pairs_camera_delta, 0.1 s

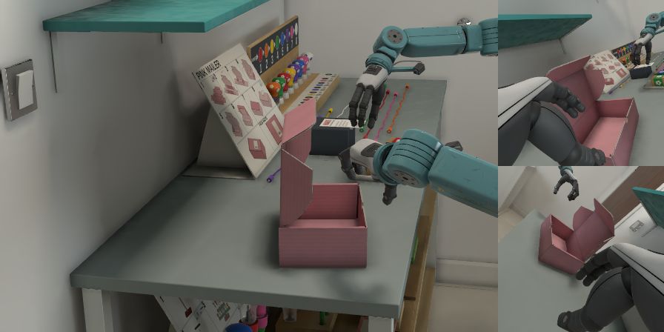R 269 -102 1920, -16 99 7, -51 -2 -86, 55, tips 15 12 125, 21 81 125, 4 82 126. L 213 31 1438, 10 58 81, 61 60 -51, 63, tips 15 -8 124, 21 -86 126, 4 -86 125. Base. Camera 653, -3 -95 -30

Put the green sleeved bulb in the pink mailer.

R: position x=+14 y=+2 z=+16 rotation rx=+7.6 ry=-3.1 rz=+4.8 grip=-1 thumb thumb_x=+0 thumb_y=+0 thumb_z=+0 index index_x=+0 index_y=+0 index_z=+0 middle middle_x=+0 middle_y=+1 middle_z=+0 | L: grip=+1 thumb thumb_x=+0 thumb_y=+0 thumb_z=+0 index index_x=+0 index_y=+0 index_z=+0 middle middle_x=+0 middle_y=+0 middle_z=+0 | base forward=+0 left=+0 turn_left=+0.0
